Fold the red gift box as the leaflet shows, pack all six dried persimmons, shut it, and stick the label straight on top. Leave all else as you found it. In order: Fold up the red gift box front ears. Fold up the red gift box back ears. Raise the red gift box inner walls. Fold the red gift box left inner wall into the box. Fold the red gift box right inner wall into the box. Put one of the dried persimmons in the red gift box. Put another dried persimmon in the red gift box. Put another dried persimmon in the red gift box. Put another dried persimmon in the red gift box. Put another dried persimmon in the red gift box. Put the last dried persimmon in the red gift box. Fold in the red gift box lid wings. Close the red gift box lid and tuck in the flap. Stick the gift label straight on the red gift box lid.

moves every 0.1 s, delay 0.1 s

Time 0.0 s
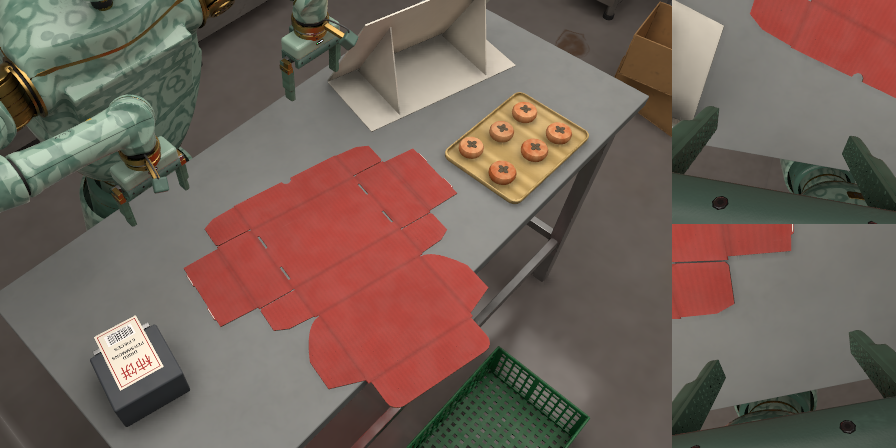C554 R420757443499600500429499430110e364694397 L492739506499600501428500430110e504682577

hold
R500499500
R500497500
R499495501e499496501 Le500497500
R499493501e498494502 Le500495500
R499491501e498492503 L499500501e500494500
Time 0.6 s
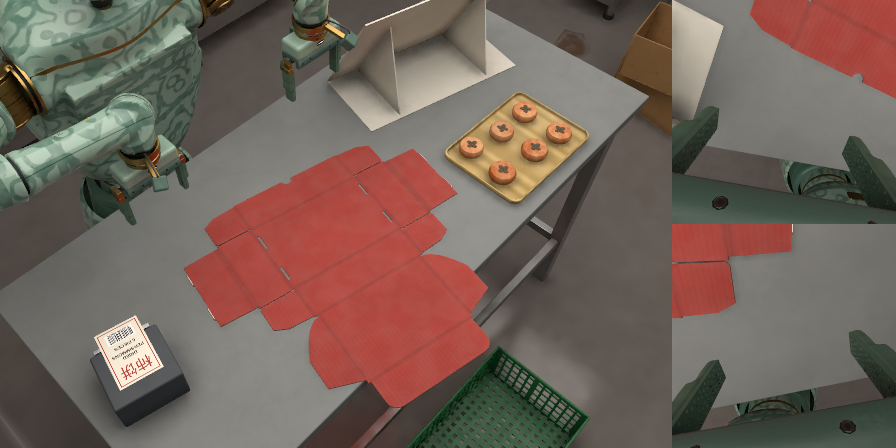C554 R420755443499600500429500430110e364694397 L492739506499600501428500430110e504682577

R499489500e498490503 Le500494499
R500487500e497488504 Le500492499
R499485501e497485504 L500500500e500491499
R499484501e496483505 Le500490499
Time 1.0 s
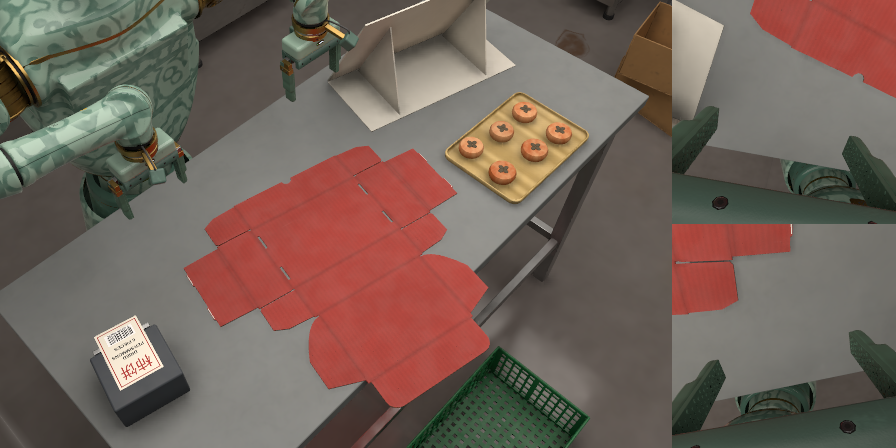C554 R420750443499600500429499430110e363689399 L492740506499600501428500430110e504679577

R500483500e496482505 Le500489499
R500481500e496481506 Le500488499
R499479501e496480506 Le500487498
R499478501e496478506 Le499487498
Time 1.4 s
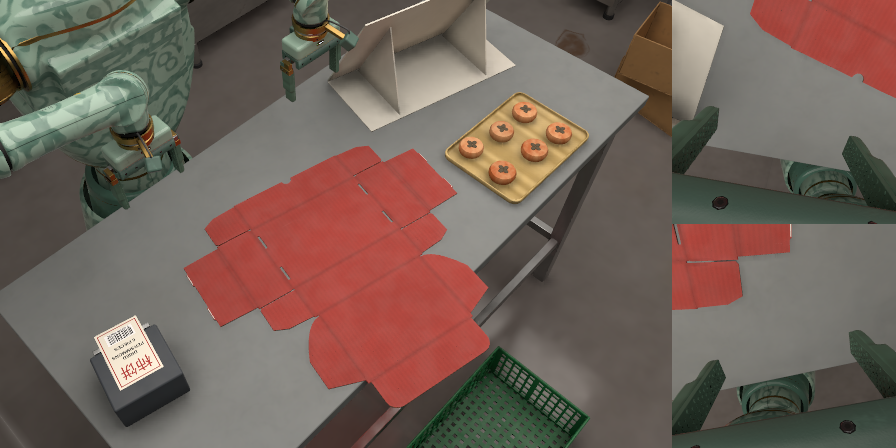C554 R419743443499600500429500430110e362682401 L492740506499600501428500430110e504674576

R500478500e496478506 Le499488498
R500478500e496479506 Le500489498
R500476500e495477506 Le500487497
R499476501e496476506 Le499486497
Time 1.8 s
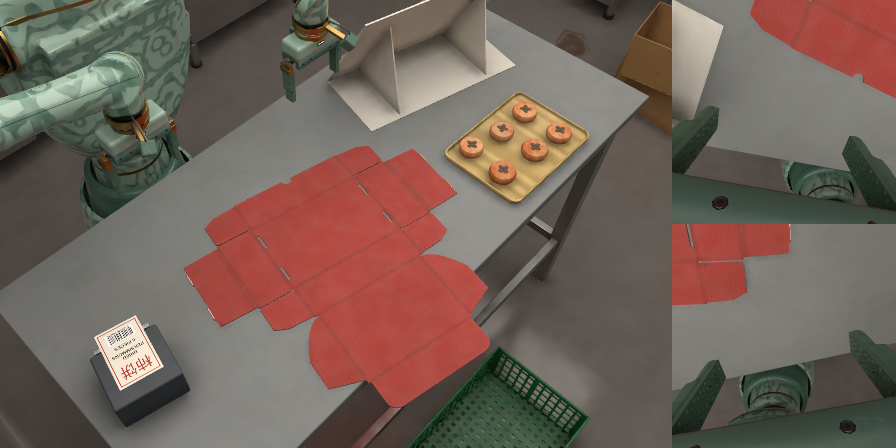C554 R420733443499600500429500430110e360673403 L492740506499600501428500430110e504669575

R499476500e496477506 Le499487497
R500478500e496478505 L500500500e499488497
R500478500e497479505 Le499488497
R500480500e497480505 Le500488496
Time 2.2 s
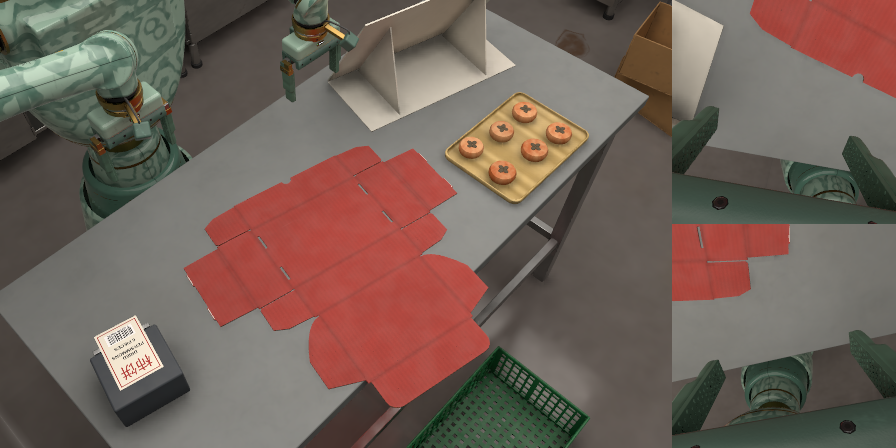C554 R420724443499600500429500430110e358663406 L492740506499600501428500430110e504663574

R500480500e497478505 Le499488496
R500479500e497478505 Le499489496
R499480501e497480504 L500499500e499490497
R500481501e498481504 Le499489496
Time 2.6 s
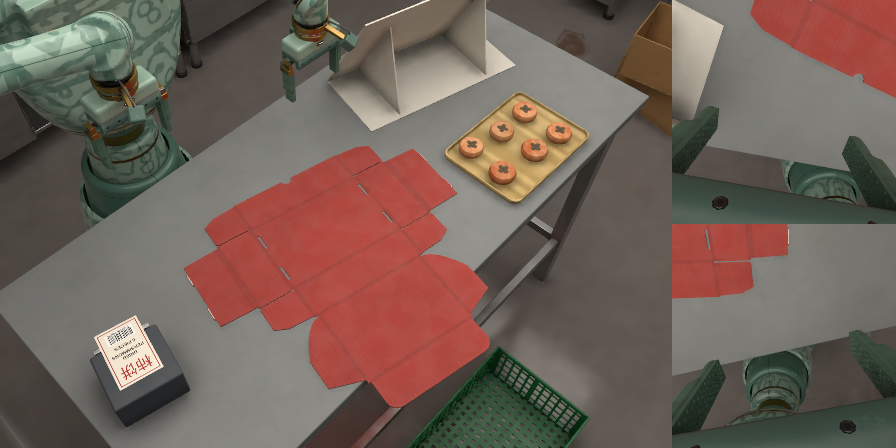C554 R420715443499600500429500430110e357654408 L492740506499600501428500430110e503658572

R500482500e498481504 Le499489496
R500483500e498482503 Le499490496
R500485500e498482503 Le499489496
R500486500e499484503 Le499490496
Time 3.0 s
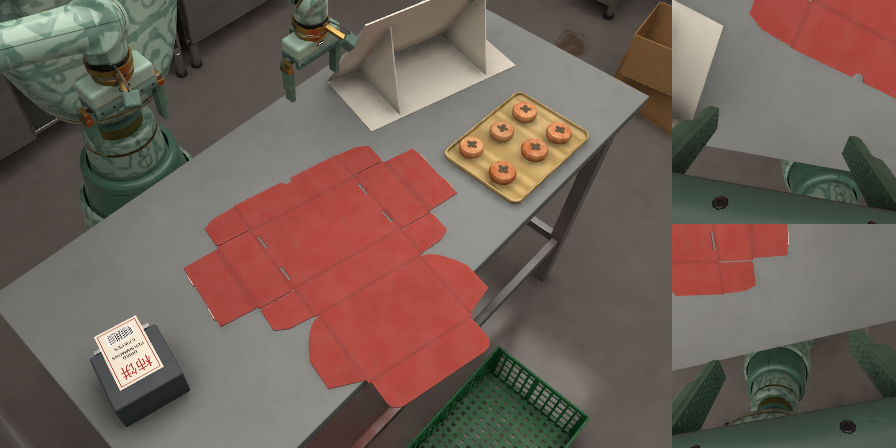C554 R420708443499600500429500430110e356646410 L492740506499600501428500430110e503654570

R499489500e499488502 Le499494498
R499490500e499490502 Le499495499
R500492500e499492501 L500498500e499495499
R500494500e500495501
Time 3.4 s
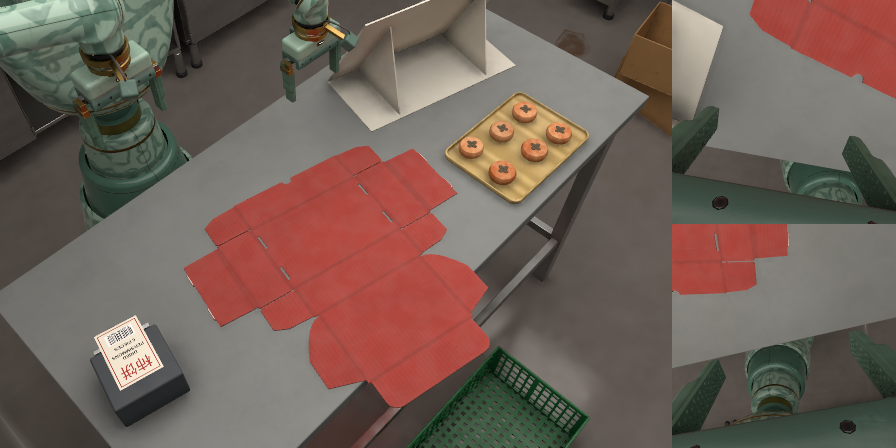C554 R420704443499600500429499430110e356641411 L492740506499600501428500430110e503650569

R500496500e500496501
hold
hold
R499499501
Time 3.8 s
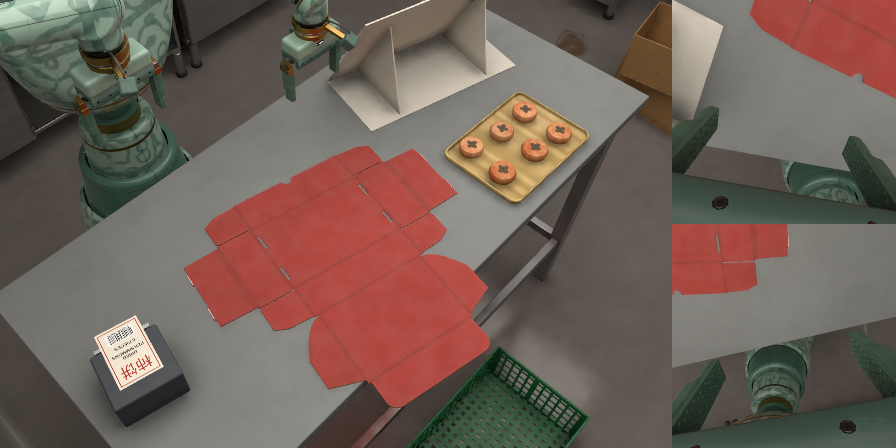C554 R420703443499600500429499430110e356639411 L492740506499600501428500430110e503650568

hold
hold
hold
R500499502501501500500
R501500505503502499500
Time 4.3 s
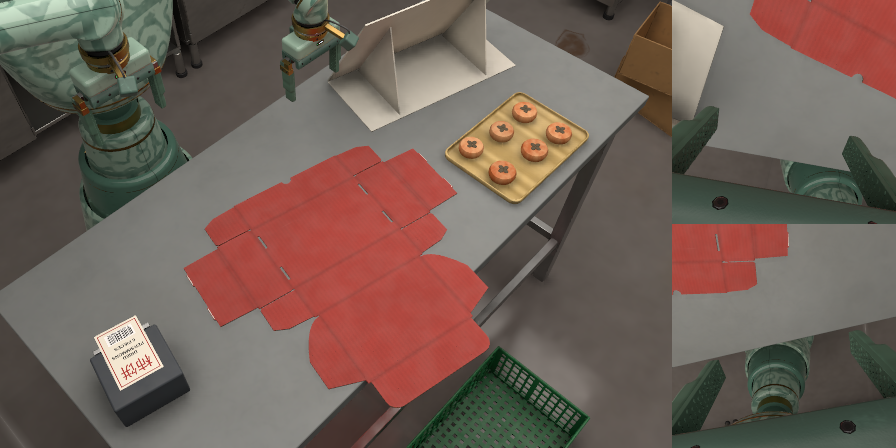C554 R420703443499600500429500430110e356639411 L492739506499600501428500430110e503650569

R502500510506504499500e499502499
R503501515509506498500e500501500
R505500520511508498500e500503499
R506499524515510497500e498506498
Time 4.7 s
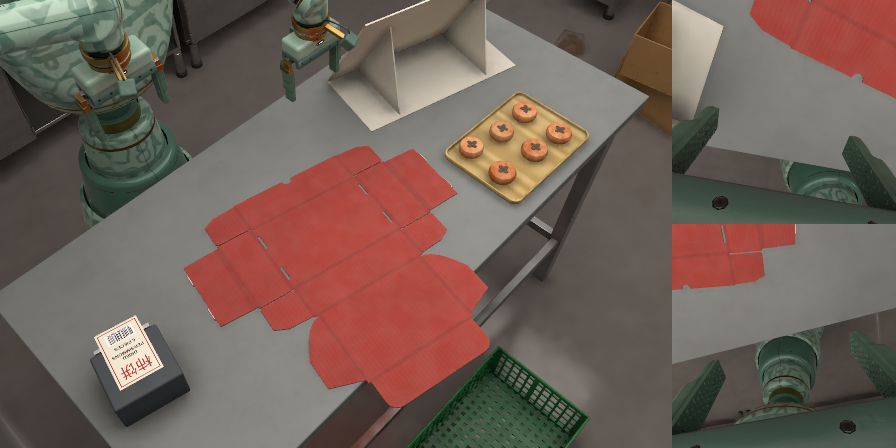C554 R421703447501600508425506434110e356640411 L492739506499600501428500430110e503650569

R508497528518513497500e497505498
R510494532521516498500e497508497
R512490536524519499500e497508497
R516484537528522500500e496508497
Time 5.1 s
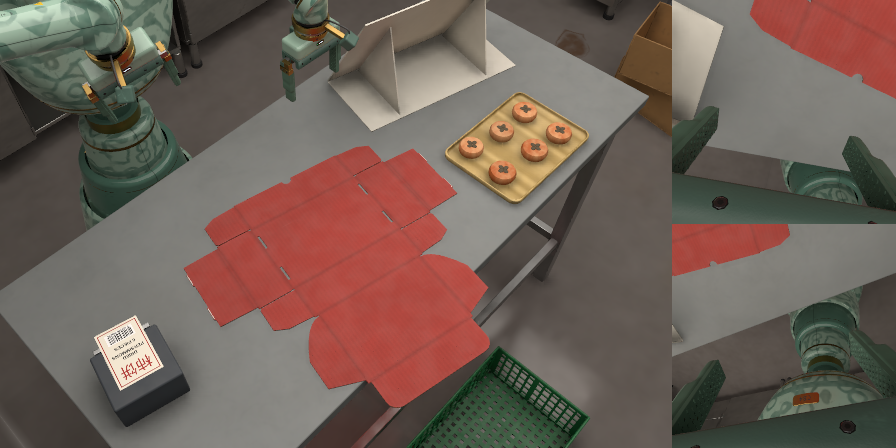C554 R424702458507595531415522453110e355642410 L492739506499600501428500430110e503650569

R519478536531525501500e494510496
R522472534534528503500e494512496
R526466529537531506500
R530462522540533509500e495512496
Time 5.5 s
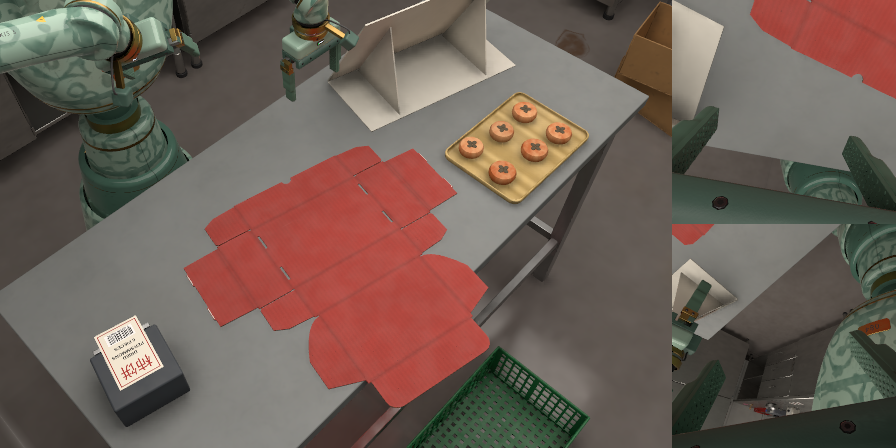C554 R432694473523575562405531497110e354645409 L492739506499600501428500430110e503649568

R534459511543536512500e494510497
R538457499545538515500e493510497 L500499500
R540459486548538517500e492515496
R541464473550539520500e494514497
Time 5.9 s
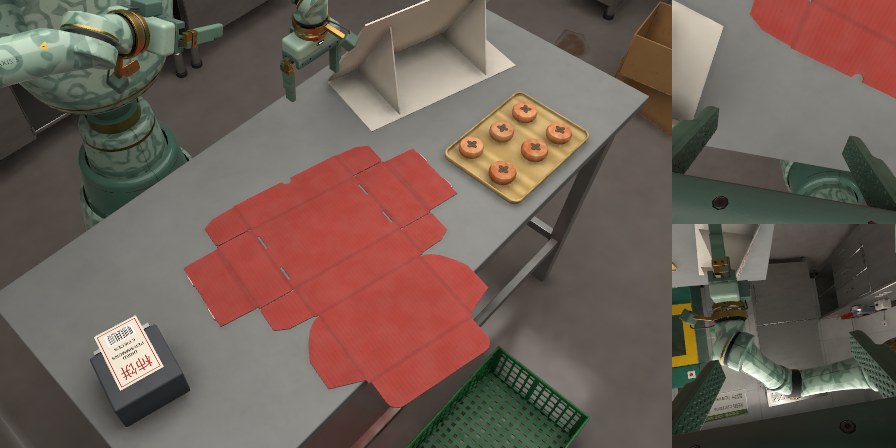C554 R446678478550539577416498555110e352650408 L492740506499600501428500430110e503650569

R540475460552539523500
R537487449554540526500
R533500442555540527500
R526515440557539528500
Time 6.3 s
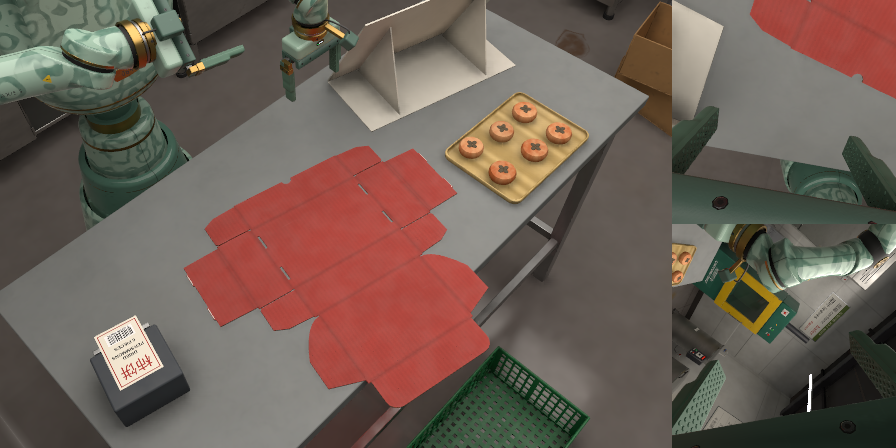C554 R463667463582510556466430563110e350655407 L492739506499600501428500430110e503650569

R518532441558539529500
R510546446558539530500
R500557454556539530500
R490563464553538530500
